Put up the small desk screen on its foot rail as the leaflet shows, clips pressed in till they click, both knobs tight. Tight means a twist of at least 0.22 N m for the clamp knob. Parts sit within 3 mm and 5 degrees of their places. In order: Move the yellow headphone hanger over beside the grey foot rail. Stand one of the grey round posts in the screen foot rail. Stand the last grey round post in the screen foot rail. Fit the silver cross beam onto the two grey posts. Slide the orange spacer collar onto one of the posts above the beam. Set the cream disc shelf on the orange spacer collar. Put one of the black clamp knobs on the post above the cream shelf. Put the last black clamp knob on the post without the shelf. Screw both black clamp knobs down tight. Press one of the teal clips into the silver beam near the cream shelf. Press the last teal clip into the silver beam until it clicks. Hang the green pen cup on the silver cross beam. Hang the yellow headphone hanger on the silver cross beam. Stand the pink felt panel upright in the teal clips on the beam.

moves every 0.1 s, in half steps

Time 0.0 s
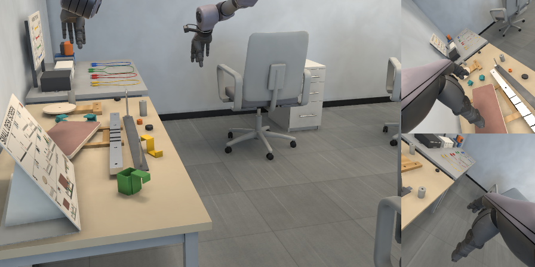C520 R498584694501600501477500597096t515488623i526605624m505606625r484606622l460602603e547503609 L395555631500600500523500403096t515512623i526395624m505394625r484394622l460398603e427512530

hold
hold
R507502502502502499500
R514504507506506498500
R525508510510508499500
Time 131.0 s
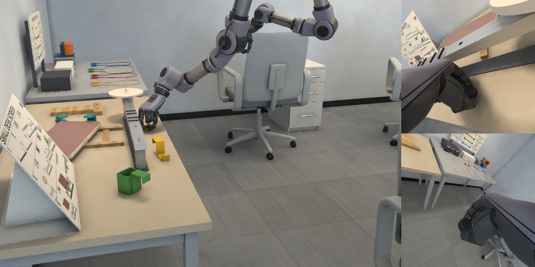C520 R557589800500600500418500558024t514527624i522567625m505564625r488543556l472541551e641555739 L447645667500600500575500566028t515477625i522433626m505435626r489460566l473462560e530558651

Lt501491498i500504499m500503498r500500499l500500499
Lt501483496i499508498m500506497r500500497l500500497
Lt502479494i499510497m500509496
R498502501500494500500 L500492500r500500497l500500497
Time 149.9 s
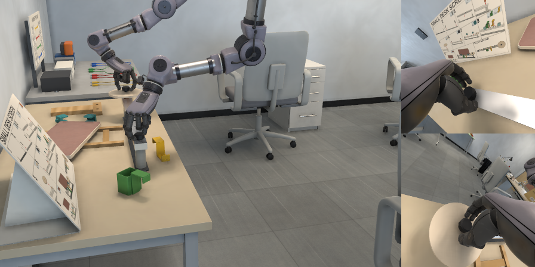C520 R419613703500600501598500480042t515518624i523575625m505576625r489540566l473537560e464529700 L450620572499600501557500582042t515482624i523425626m505424625r489460566l473463559e543560614

R501498502502498499500 L500502500
L498500499500500500500
hold
hold
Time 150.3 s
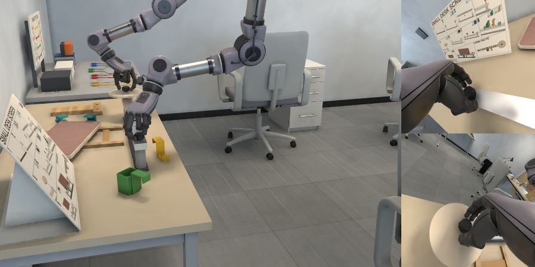C520 R419613703500600501598500481042t515518624i523575625m505576625r489540566l473537560e464529700 L450620572499600501556500583042t515482624i523425626m505424625r489460566l473463559e542560614

hold
L500500500
R500502500
hold
R501500502
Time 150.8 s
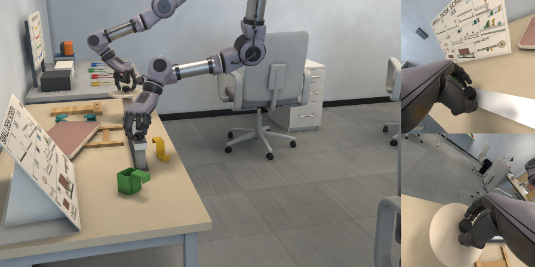C520 R419613703500600502598500481042t515518624i523575625m505576625r489540566l473537560e464528700 L450620572499600500556500583042t515482624i523425626m505424625r489460566l473463559e542560614

hold
hold
R500500500500502500500t500502500i500498500m500497500 Lt500498500i500503500m500503500
Rt500504500i500496500m500495500 L500500500500502500500t500496500i499505500m500505500
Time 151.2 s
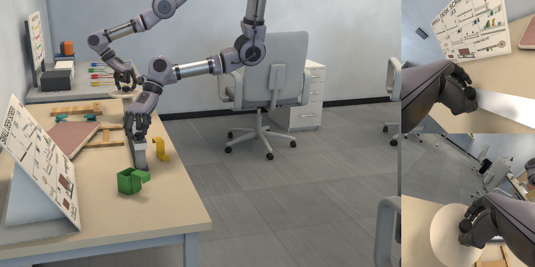C520 R419613703500600502598500480041t515519624i523575625m505575625r489540566l473537560e464529700 L450620572499600500556500583041t515481624i523425626m505425625r489460566l473463559e542560614

R500500500500502500500t500504500i500496500m500495500 Lt500496500i499506500
R500500500500502500500t500504500i500496500m500495500 L500500500500502500500t500496500i499506500m500505500
R500500500500502500500t500503500i500496500m500495500 L500500500500504500500t500496500i499506500m500505500
R500500500500502500500t500503500i500496500m500495500 Lt500496500i499506500m500505500
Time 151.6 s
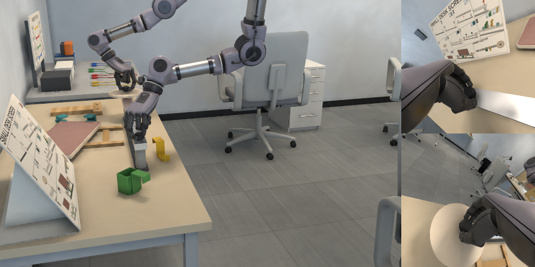C520 R419613703500600502598500479031t515523624i523570625m505569625r489540566l473537560e464529700 L450620573499600500558500581029t515476624i522433626m505431625r489460566l473463559e543560614

R499500498500504500500t500503500i500496500m500499500 L502500499500504500500t500496500i499506500m500499500
R498500501500508500500t500499500i500501500m500499499 L501500502500508500500t500497499i500503499m500502499
R498500501500524500500t501509498i500496499m500495498r500500499l500500499 L502502501500526500500t501487497i499507498m500507498r500500498l500500498
R498500501500544500500t502518495i499491497m500490496r500500497l500500497 L502502501500548500500t501483495i499510496m500509497r500500497
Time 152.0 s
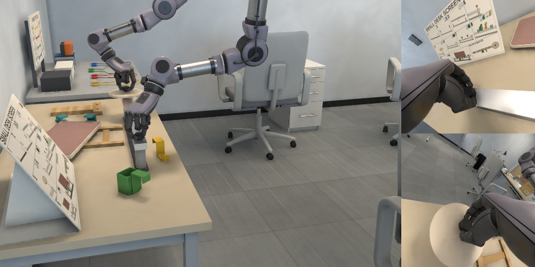C520 R419613703500600502594500467027t515526624i522569625m505567625r489540566l473537559e465530702 L450620573499600500569500573025t516474624i522435626m505433625r489460565l473463558e544560613

R501500502500570500500t502524492i499487496m500487495 L504500501500576500500t501482495m500509497l500500497
R501500502500592500500i499488497r500500497l500500497 L504500501500600500500t501480494i499511496m500510496r500500497
R501500502498600501500t503522493i499487497r500500497l500500498 L504500501500612500500t501478493i499512496m500511496r500500497l500500498
R501500502498604501500l500500498 L504500499502614499500t501477493i499513496l500500498
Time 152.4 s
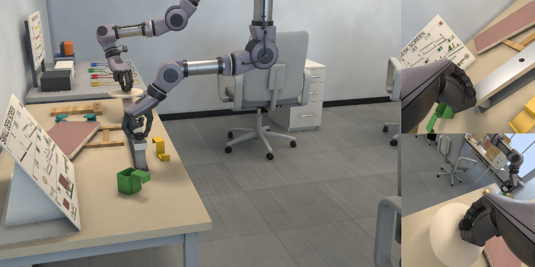C520 R419613703501600502555500416024t514528623i522568625m505566624r489540561l473537555e476541713 L451620573500600500600500510024t515473624i522436625m505433625r489460561l473463555e551561602

R501500502498602501500r500500497l500500498 L504500499502612499500r500500497l500500498
R499500502499602502500l500501498 L504500499502614499500l500499498
R501500502501602502500m500489496r500501497l500501498 L503500497502614499500
R501500502500602500500 L503500495502614499500r500499498l500499498
